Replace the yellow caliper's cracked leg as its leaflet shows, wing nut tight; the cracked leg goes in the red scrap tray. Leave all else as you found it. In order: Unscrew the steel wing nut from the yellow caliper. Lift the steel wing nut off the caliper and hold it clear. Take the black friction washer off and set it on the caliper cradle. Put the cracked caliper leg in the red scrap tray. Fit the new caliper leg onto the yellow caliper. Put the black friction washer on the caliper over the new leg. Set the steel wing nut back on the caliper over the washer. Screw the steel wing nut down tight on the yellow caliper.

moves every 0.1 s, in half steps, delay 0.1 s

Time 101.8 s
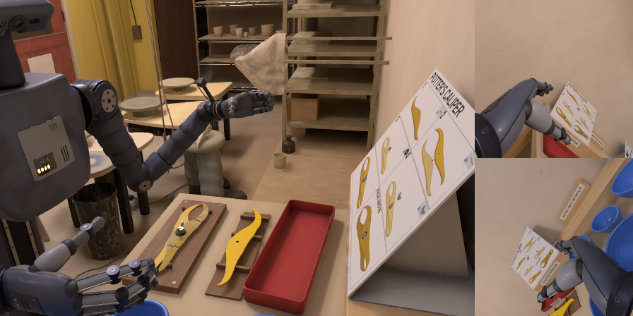C524 R459579358570488570571514431096t515488623i521606624m504606625r487607622l472604602e355640363 L507583526524491403409532474096t515512623i521394624m504394625r487393622l472396602e416646543

hold
R500496500 L500496500
R500486500e500486500 L500486500e500486500
R500470500e498470501 L500470500e499470498
R500458500e500458500 L498458501e500458500
R500450500e503454496 L498450501e502456504
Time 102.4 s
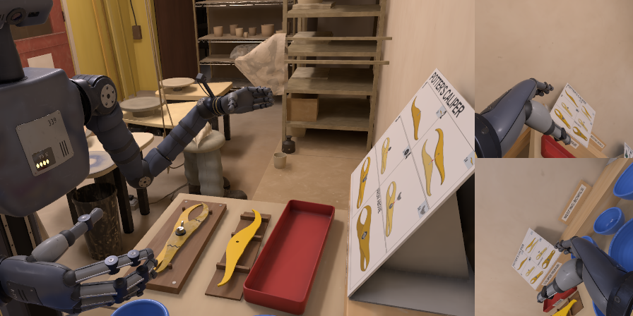C524 R459575358570488570571514431096t515488623i521606624m504606625r487607622l472604602e356637363 L507578526524491403409532474096t515512623i521394624m504394625r487393622l472396602e416643543

R500448500e504454494 L500448500e503454505
R500454500e501456497 L502454499e502456504
R500460500e498460501 L500460500e500460500
R500462500e498460501 L500462500e499460498
R500458500e500460500 L500458500e500460500
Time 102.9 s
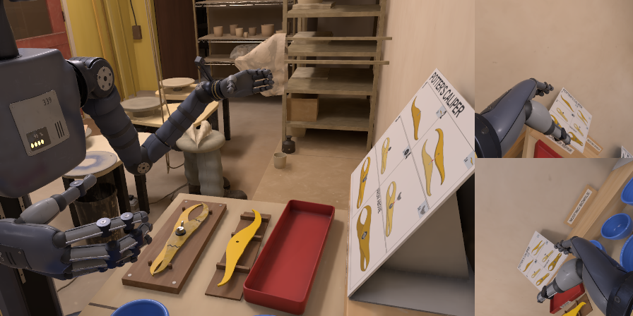C524 R459562358570488570571514431096t515488623i521606624m504606625r487607622l472604602e356625362 L507565526524491403409532474096t515512623i521394624m504394625r487393622l472396602e417631544

R499460498e500460500 L500458500e500460500
R497460499e498460501 L500460500e499460498
R500460500e500460500 L500460500e499460498
R500460500e501460502 L498460501e500460500
R500466500e498464505 L500466500e496462496
